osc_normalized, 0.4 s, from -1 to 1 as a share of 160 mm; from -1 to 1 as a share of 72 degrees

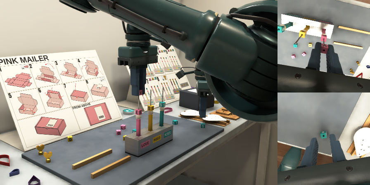R 390 -246 66, -1 1 -100, 53 -85 -1, 25. L 424 65 191, -1 0 -100, 2 100 0, 13. Base. Camera -101 686 370, 63 -75 -22, -76 -65 1

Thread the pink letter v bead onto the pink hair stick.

[-0.028, -0.006, -0.125, -0.005, -0.005, -0.035, 0.54, -0.004, 0.005, -0.139, 0.000, 0.000, 0.000, 0.84, 0.000, 0.000, 0.000]
